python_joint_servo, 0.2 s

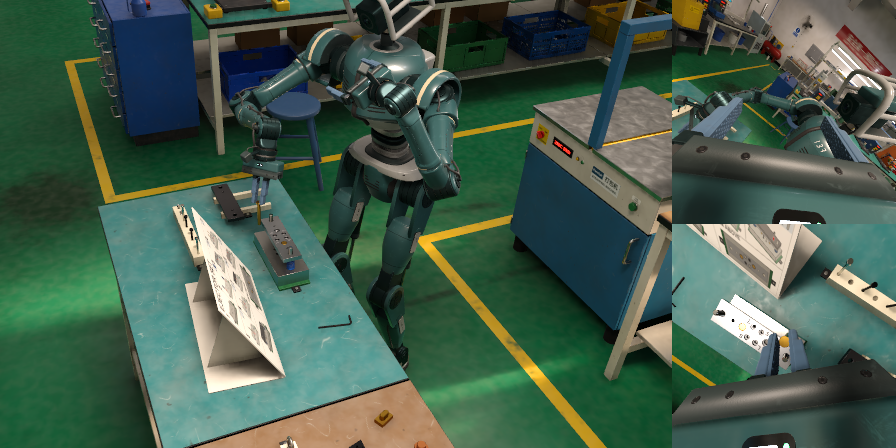R joints 62 22 -65 98 50 -89 42, 518 -37 200, 34 15 -93, 38 -92 -1, 15. L joints 66 39 -10 98 -44 87 -2, 375 162 608, -20 -97 -11, -90 14 41, 110. Torso joints 477. Base. Camera 1634 1284 1367, -60 -54 -59, -69 72 4
right.servo_j([1.080, 0.383, -1.135, 1.705, 0.879, -1.557, 0.738])
right.gripper.move(0.015)
left.servo_j([1.144, 0.681, -0.182, 1.712, -0.764, 1.526, -0.032])
left.gripper.move(0.110)
torso.move(0.477)
base.move(0.000, 0.000, 0.000)

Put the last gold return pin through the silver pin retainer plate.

right.servo_j([1.087, 0.324, -1.155, 1.734, 0.886, -1.575, 0.743])
right.gripper.move(0.000)
left.servo_j([1.142, 0.681, -0.182, 1.714, -0.764, 1.526, -0.033])
